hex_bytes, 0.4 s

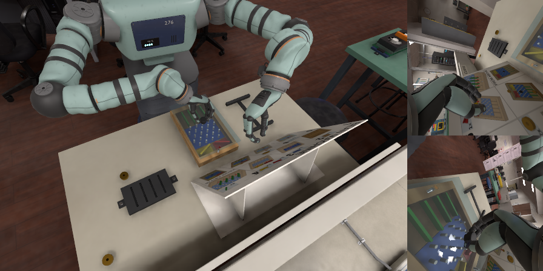R 22 576 457, 19 92 -34, 88 -1 47, 16, tips 13 25 104, 18 53 105, 4 54 105. L 158 429 293, 28 88 -38, 81 0 59, 14, tips 12 -26 105, 18 -52 105, 4 -52 105. Base. Camera 653, 4 83 56, 100 -4 0

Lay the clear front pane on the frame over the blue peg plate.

8087F882C7EA846829FC1800800800800800800800800800800800800800800800D5E800800800800800800800800800800800800
